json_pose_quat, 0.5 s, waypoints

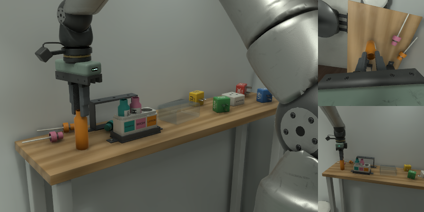R 619 20 100, 0 0 -100, 96 26 0, 20. Camera -118 373 343, 75 -61 -28, -63 -78 1
{"arm": {"position": [0.619, 0.020, 0.100], "rotation": [0.002, 0.607, 0.795, 0.001], "gripper": 0.020}}

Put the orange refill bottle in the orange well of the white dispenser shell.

{"arm": {"position": [0.605, 0.005, 0.173], "gripper": 0.016}}
